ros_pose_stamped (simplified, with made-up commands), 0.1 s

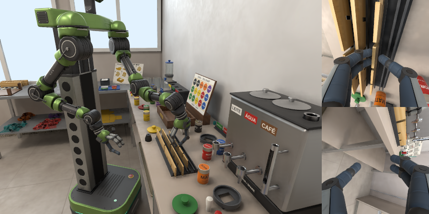R 285 -246 787, 88 -18 -43, 40 -21 89, 61, tips 0 -40 145, 12 39 146, -12 39 146. L 604 -179 835, -13 -20 -97, 86 47 -21, 12, tips 0 15 145, 12 -14 146, -12 -14 147. Base. Camera 762 -1048 1358, -26 90 -34, 96 28 0
right_pose: {position: {x: 0.2850, y: -0.2455, z: 0.7869}, orientation: {x: 0.688, y: 0.493, z: 0.364, w: 0.389}}
right_gripper: {position: 0.0613}
right_thumb: {thumb_x: 0.0000, thumb_y: -0.0395, thumb_z: 0.1452}
right_index: {index_x: 0.0115, index_y: 0.0389, index_z: 0.1464}
right_middle: {middle_x: -0.0115, middle_y: 0.0389, middle_z: 0.1464}
left_pose: {position: {x: 0.6041, y: -0.1794, z: 0.8353}, orientation: {x: -0.500, y: -0.858, z: 0.119, w: 0.008}}
left_gripper: {position: 0.0121}
left_thumb: {thumb_x: 0.0000, thumb_y: 0.0150, thumb_z: 0.1451}
left_index: {index_x: 0.0115, index_y: -0.0142, index_z: 0.1465}
left_middle: {middle_x: -0.0115, middle_y: -0.0142, middle_z: 0.1466}
base: {forward: 0.0000, left: 0.0000, turn_left: 0.000}

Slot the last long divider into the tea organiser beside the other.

right_gripper: {position: 0.0615}
right_thumb: {thumb_x: 0.0000, thumb_y: -0.0402, thumb_z: 0.1451}
right_index: {index_x: 0.0115, index_y: 0.0393, index_z: 0.1464}
right_middle: {middle_x: -0.0115, middle_y: 0.0393, middle_z: 0.1464}
left_pose: {position: {x: 0.6040, y: -0.1793, z: 0.8353}, orientation: {x: -0.500, y: -0.858, z: 0.119, w: 0.008}}
left_gripper: {position: 0.0059}
left_thumb: {thumb_x: 0.0000, thumb_y: 0.0110, thumb_z: 0.1451}
left_index: {index_x: 0.0115, index_y: -0.0092, index_z: 0.1465}
left_middle: {middle_x: -0.0115, middle_y: -0.0092, middle_z: 0.1466}
base: {forward: 0.0001, left: 0.0000, turn_left: 0.000}
